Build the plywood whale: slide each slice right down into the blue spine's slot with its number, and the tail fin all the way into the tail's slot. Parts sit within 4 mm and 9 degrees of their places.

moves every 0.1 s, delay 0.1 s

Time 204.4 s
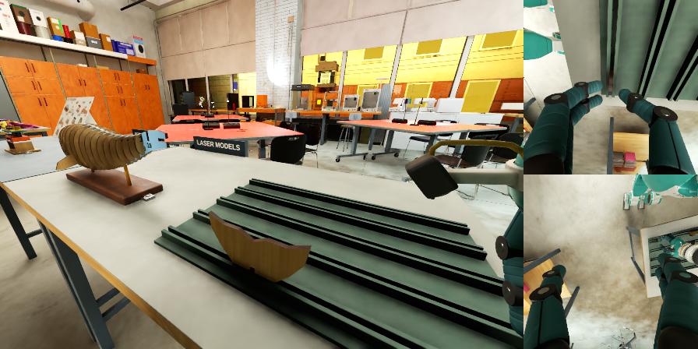C520 R591432208501600500424501565126t500425646i512574647m488574647e563404145 L546538270512599490551503586020t500519645i512482646m488482646e486449318 E541520

L500511500t500496500i500504500m500504500
L500507500t500496500i500504500m500504500
L500504500t500496500i500504500m500504500
Lt500496500i500504500m500504500
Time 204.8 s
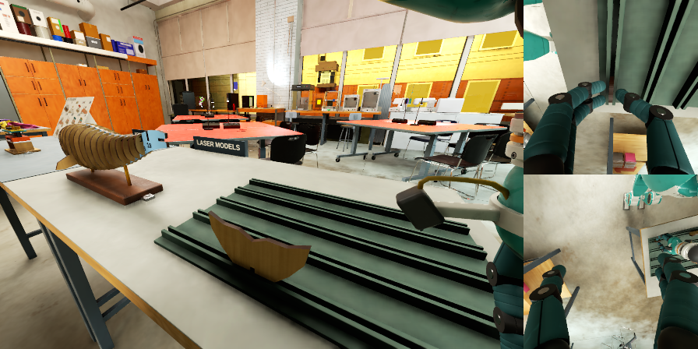C520 R591432208501600500424501565126t500425646i512574647m488574647e563404145 L546542270512599490551503586011t500514645i512486646m488486646e487451318 E541520

L500500500t500496500i500504500m500504500
Lt500496500i500504500m500504500
L500499500t500496500i500504500m500504500
L500497500t500499500i500499500m500499500
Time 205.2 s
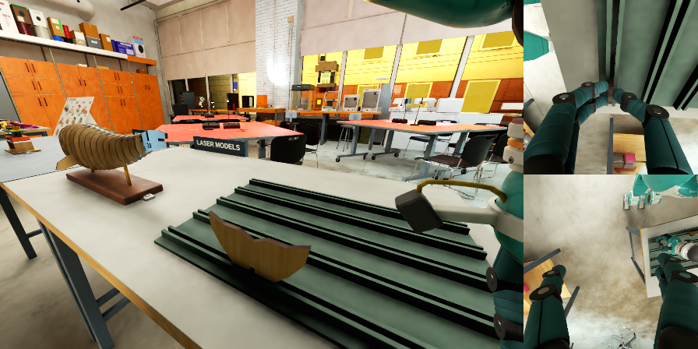C520 R591432208501600500424501565126t500425646i512574647m488574647e563404145 L546543270512599490551503586004t500511646i512489647m488490647e487451318 E541520

L500491500t500491496i500507497m500507497
L499485501t500482490i500514493m500514493
L494476505500498500500t500476485i500520490m500520490
L486469511500495500500e478476506
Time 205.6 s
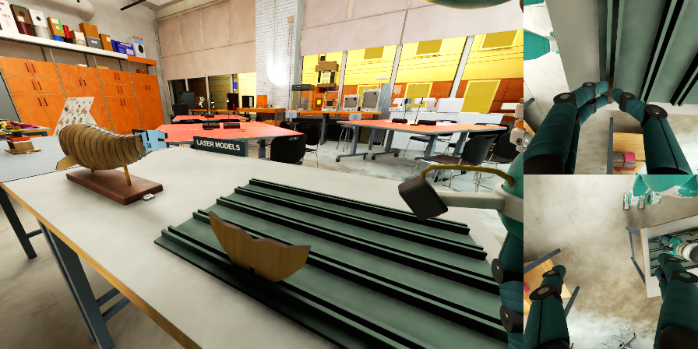C520 R591432208501600500424501565126t500425646i512574647m488574647e563404145 L545538271512599490551502586001t500508645i512491646m488491646e484447319 E541520

L472469521500491500500
L459474531499486501500t500478488
L452479536499483501500
L451482537499481500500
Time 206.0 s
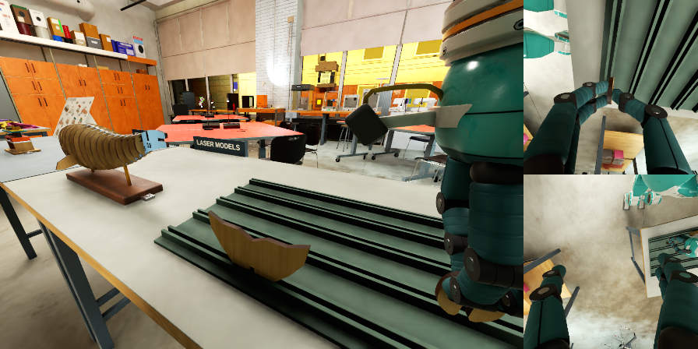C520 R591432208501600500424501565126t500425646i512574647m488574647e563404145 L532525281514599491536503593000t500508644i512491646m488491646e463438325 E541520

L451484537499479500500e431489506
L451484537499477501500
L452483536500476501500
L451484537500475501500
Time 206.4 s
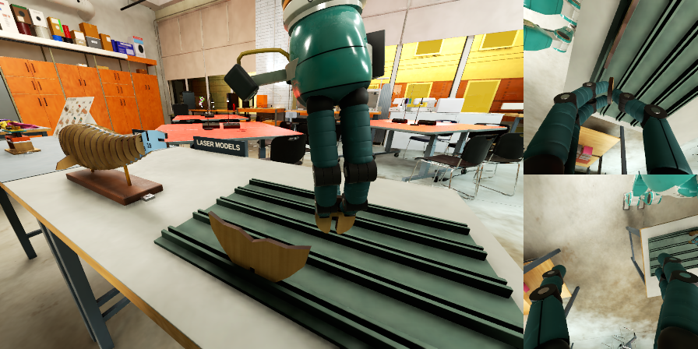C520 R591432208501600500424501565126t500425646i512574647m488574647e563404145 L511518297516599495505504600000t500508644i512491646m488491646e432435326 E541520

L451484537499475501500
L452484537499475501500
L452483537499475501500
L452483537500475500500
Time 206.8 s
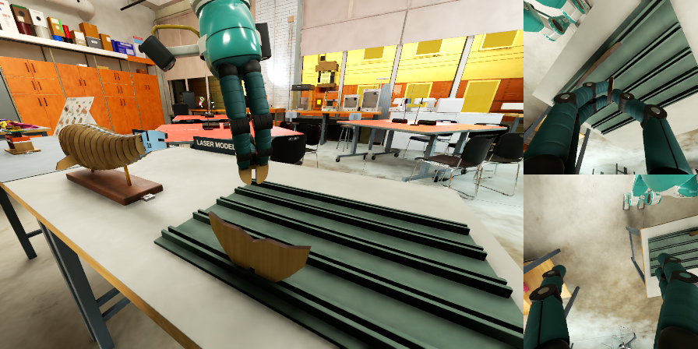C520 R591432208501600500424501565126t500425646i512574647m488574647e563404145 L490511313517599500468506595000t500508644i512491646m488491646e404439318 E541520

L452484537500475500500
L452484537499476501500
L452484537499478501500
L452484537500479501500e473515477
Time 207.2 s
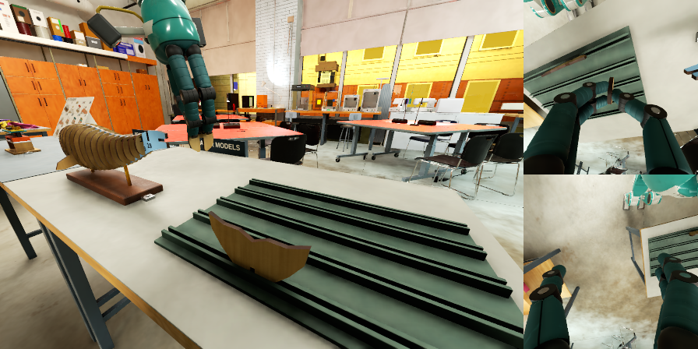C520 R591432208501600500424501565126t500425646i512574647m488574647e563404145 L469504329516599504436507577000t500508644i512491646m488491646e386445306 E541520

L452484537500480501500
L453485536500483501500
L458488532500487501500
L467491526500490500500
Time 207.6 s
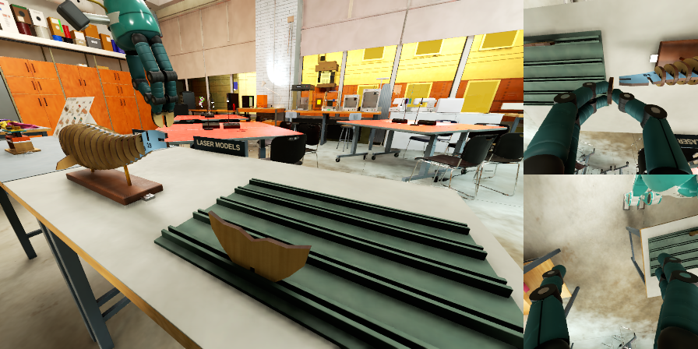C520 R591432208501600500424501565126t500425646i512574647m488574647e563404145 L448497345515599508418508557000t500508644i512491646m488491646e378450298 E541520

L477496518500494500500
L486501511
L494504505
L498505502
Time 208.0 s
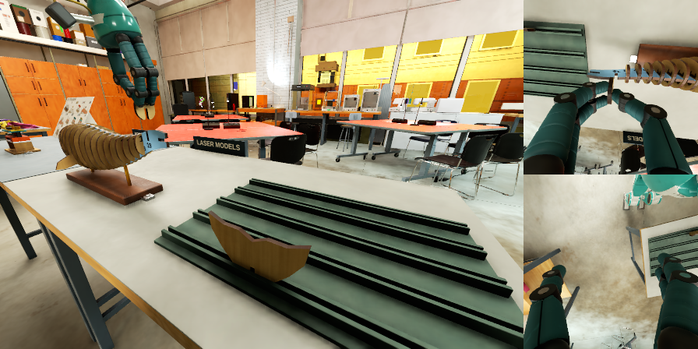C520 R591432208501600500424501565126t500425646i512574647m488574647e563404145 L440496352514599508414508551000t500508644i512491646m488491646e377450297 E541520

L500504500
L501503500
hold
L500501500m500520490
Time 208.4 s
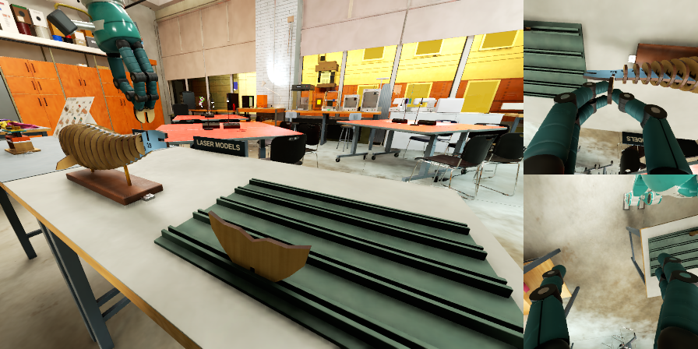C520 R591432208501600500424501565126t500425646i512574647m488574647e563404145 L439498352514599508414508551000t500508644i512491646m488491646e377450296 E541520

hold
hold
hold
L499505500501501499500e498506499
L498510501501502497500
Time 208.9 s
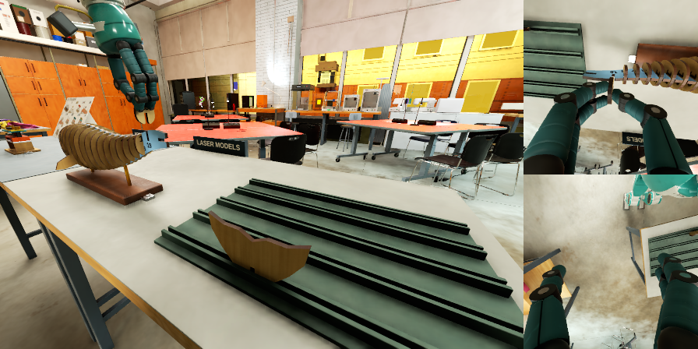C520 R591432208501600500424501565126t500425646i512574647m488574647e563404145 L439499352514599509414508551000t500508644i512491646m488491646e376451296 E541520

L499513501
L499514500
L500512500
L500511500
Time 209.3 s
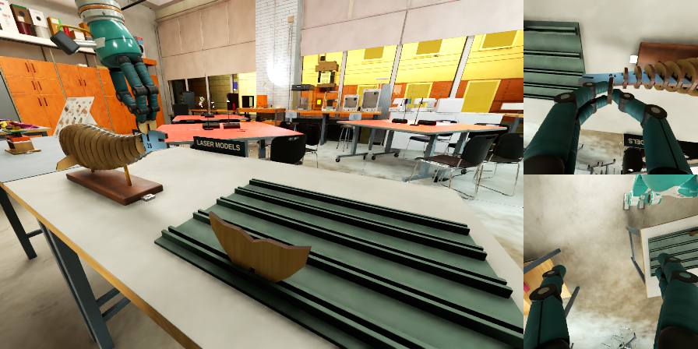C520 R591432208501600500424501565126t500425646i512574647m488574647e563404145 L439504352517598509415510552000t500508644i512491646m488491646e376452295 E541520

L500510500
L500507500
L500503500
hold
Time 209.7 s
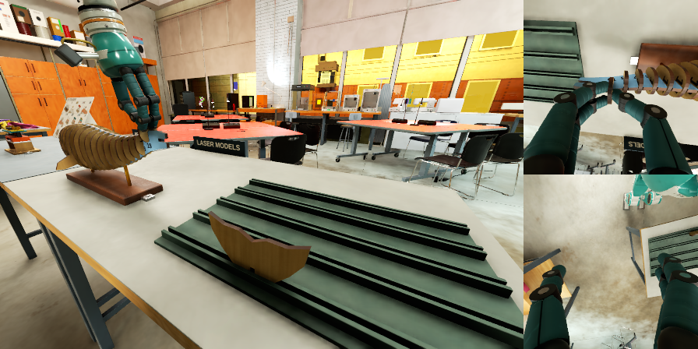C520 R591432208501600500424501565126t500425646i512574647m488574647e563404145 L439507352517598509415509552000t500508644i512491646m488491646e375452295 E541520

hold
Lt500489495i500510496m500510496
Lt500499500i500501500m500501500
Lt500501500i500499500m500499500
Lt500502500i500497500m500497500
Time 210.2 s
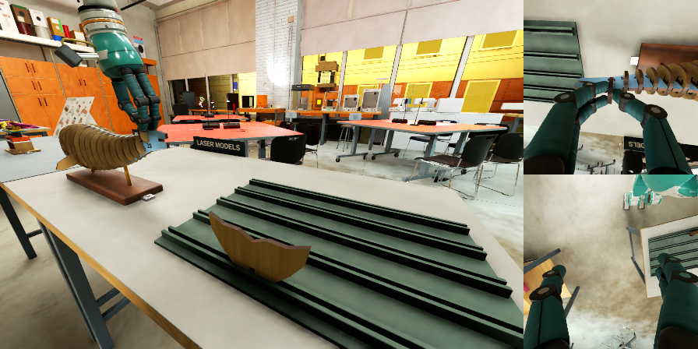C520 R591432208501600500424501565126t500425646i512574647m488574647e563404145 L439507352517598509415509552003t500510645i512490646m488490647e375452295 E541520

Lt500503499i500496499m500496499
Lt500509500i500492500m500492500
Lt500511500i500491500m500491500
Li500493501
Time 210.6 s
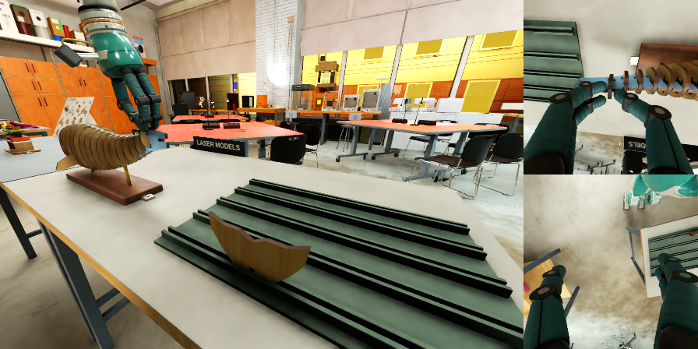C520 R591432208501600500424501565126t500425646i512574647m488574647e563404145 L439507352517598509415509552017t500517645i512483646m488483646e375452295 E541520

hold
hold
L500496500500501500500
L501489499500502500500
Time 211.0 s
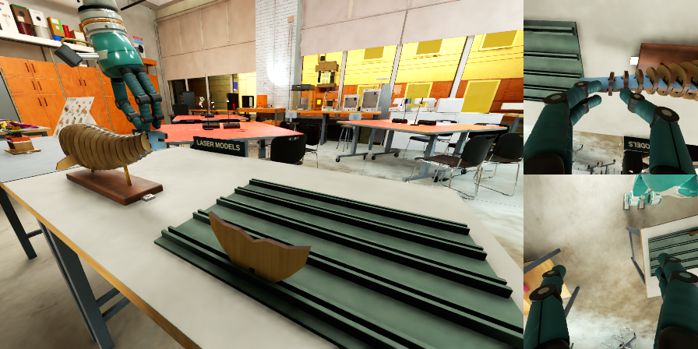C520 R591432208501600500424501565126t500425646i512574647m488574647e563404145 L439507352517598509416509553025t500522645i512479647m488479646e375452295 E541520

L506483494501506498500
L515481485501512496500
L523487477502518494500
L529499471503524493500e497507497
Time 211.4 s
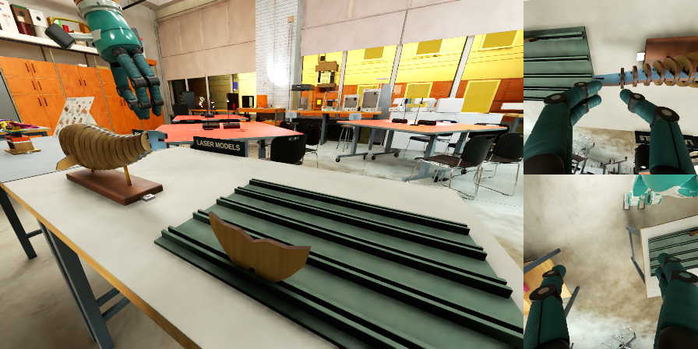C520 R591432208501600500424501565126t500425646i512574647m488574647e563404145 L445500346523597508426512566025t500522645i512479647m488479646e375453294 E541520

L531508469503527492500e497508497
L530512471503528491500e498506498
L527514473503528491500e500504500
L526513474503528491500e501503502
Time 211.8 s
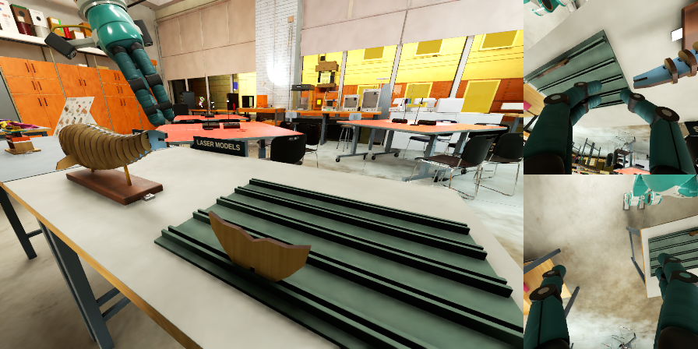C520 R591432208501600500424501565126t500425646i512574647m488574647e563404145 L458504334536593500460515591025t500522645i512479647m488479646e374455293 E541520

L526513474503527492500e503501505
L526513475503527492500
L526513475503528491500
L527514474503528491500
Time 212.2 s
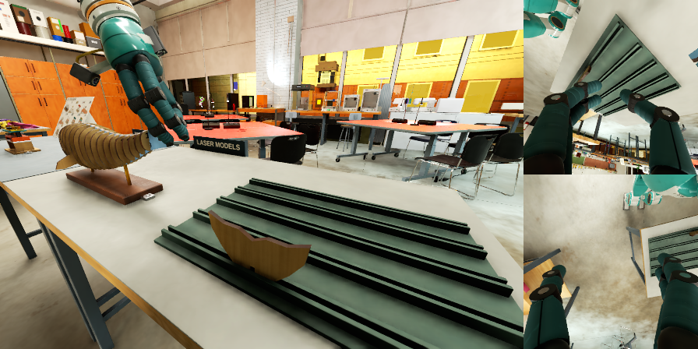C520 R591432208501600500424501565126t500425646i512574647m488574647e563404145 L469510322545588488502513599025t500522645i512479647m488479646e376454296 E541520

L529516472503528491500
L531518470503528492500
L530521472503524493500
L526523475502519494500
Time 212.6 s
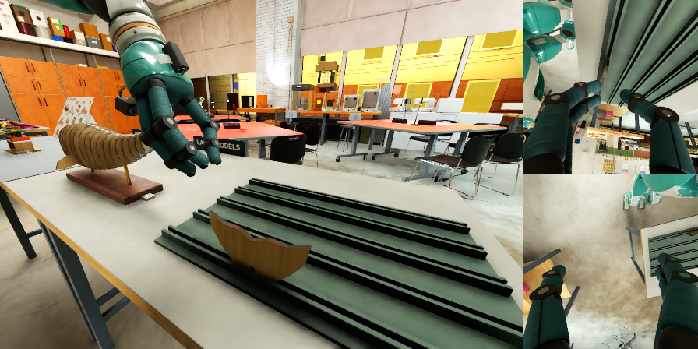C520 R591432208501600500424501565126t500425646i512574647m488574647e563404145 L482517310547584473541506591025t500522645i512479647m488479646e385448306 E541520

L518522482501513495500
L509518490
L503512496
L501507499
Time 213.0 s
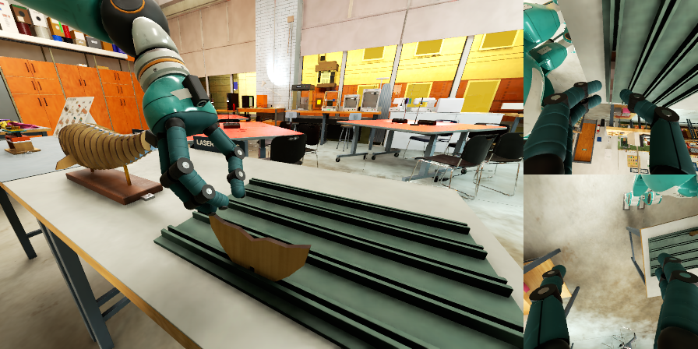C520 R591432208501600500424501565126t500425646i512574647m488574647e563404145 L488525304547582468552503585025t500522645i512479647m488479646e393445313 E541520

hold
hold
hold
L500501500
hold
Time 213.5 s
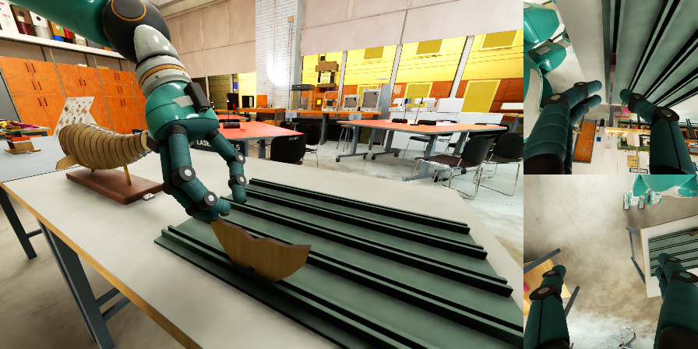C520 R591432208501600500424501565126t500425646i512574647m488574647e563404145 L488526304547582469552503586025t500522645i512479647m488479646e393445313 E541520

hold
hold
L499511501501501500500t500496500i500505500m500504500
L499521501
L500524501i500505500
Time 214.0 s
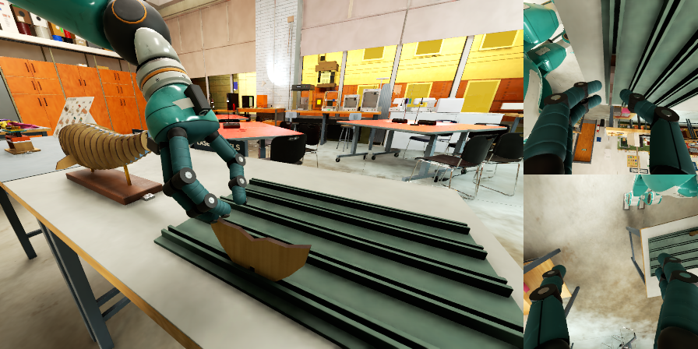C520 R591432208501600500424501565126t500425646i512574647m488574647e563404145 L488528304547583469552503585024t500521645i512480647m488480646e394445314 E541520

L500521501500500499500t500496501i500505500m500504501e507505508
L500514500t500496501i500505500m500504501
L500508500t500496500i500505500m500505500
Lt500495500i500505500m500506500
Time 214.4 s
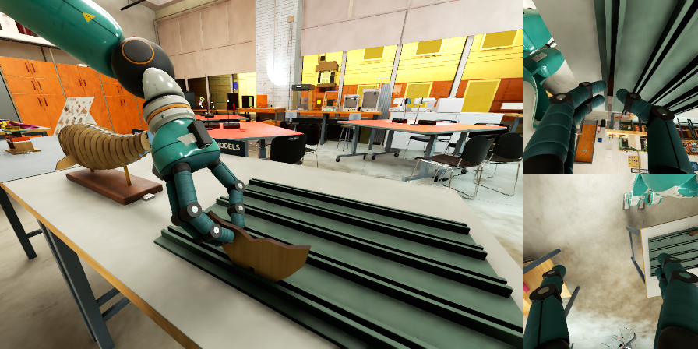C520 R591432208501600500424501565126t500425646i512574647m488574647e563404145 L488537305548582469553502585013t500516646i512487647m488485647e398447317 E541520

L500501500t500495500i500505500m500506500
Lt500495500i500505500m500506500
Lt500495500i500506500m500506500
Lt500495498i500504498m500504498
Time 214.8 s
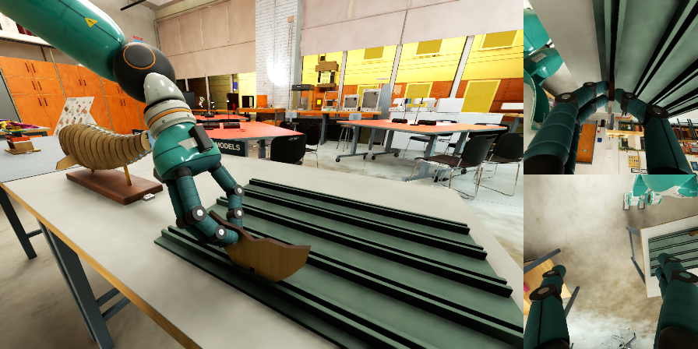C520 R591432208501600500424501565126t500425646i512574647m488574647e563404145 L488537305548582469552502585004t500511646i512491647m488491647e398447317 E541520

Lt500486492i500511494m500511494
L500500500t500477486i500518490m500517490
L500498500t500475485i500520489m500520490
L500493500
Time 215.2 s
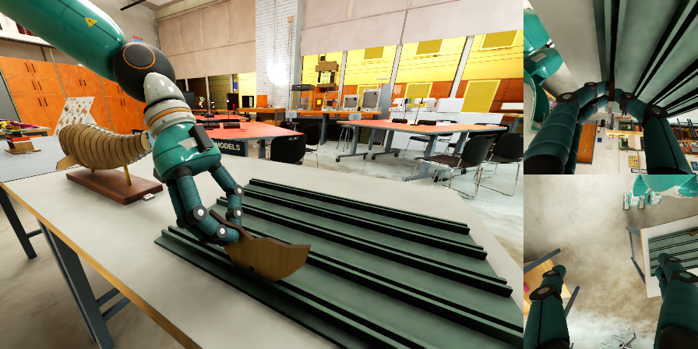C520 R591432208501600500424501565126t500425646i512574647m488574647e563404145 L488537305548582469553502585000t500509645i512492646m488492646e398447317 E541520

L500486500
L500475500
L500466500
L500463500
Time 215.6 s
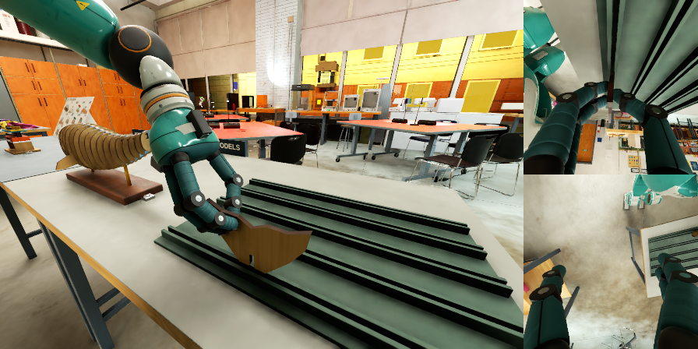C520 R591432208501600500424501565126t500425646i512574647m488574647e563404145 L488529305548582469552502585000t500509645i512492646m488492646e393446313 E541520

L500466500
L501474500
L501483500
L500492500
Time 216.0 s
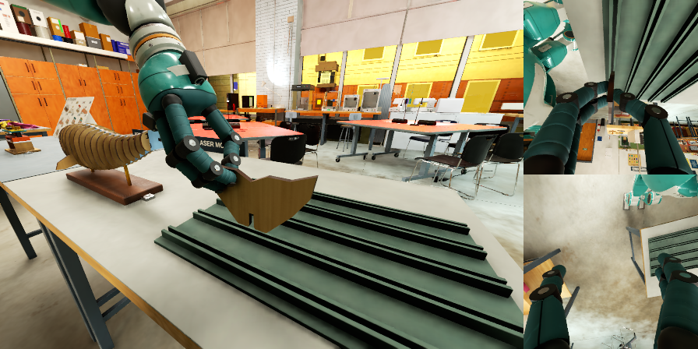C520 R591432208501600500424501565126t500425646i512574647m488574647e563404145 L488516305548582469552502585000t500509645i512492646m488492646e389446310 E541520

L500497500
hold
hold
B499500501
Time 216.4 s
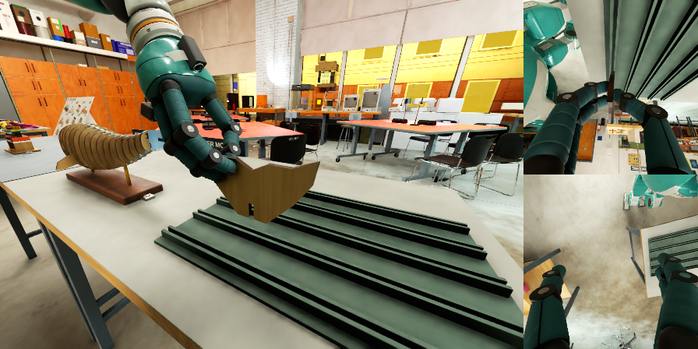C520 R591432208501600500424501565126t500425646i512574647m488574647e563404145 L488515305548582469552502585000t500509645i512492646m488492646e389446309 E541520

B492498509
B479494524
B465489541
B453485555
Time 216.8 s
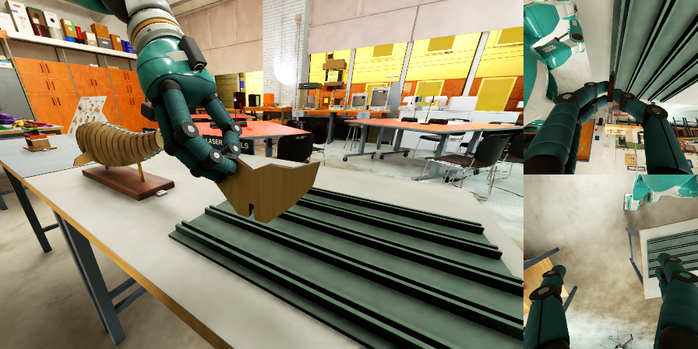C520 R591432208501600499424501565126t500425646i512574647m488574647e563404144 L488515305547582468553502585000t500509645i512492646m488492646e389445308 E541520

B446482563
B445482564
B449483560
B457486551
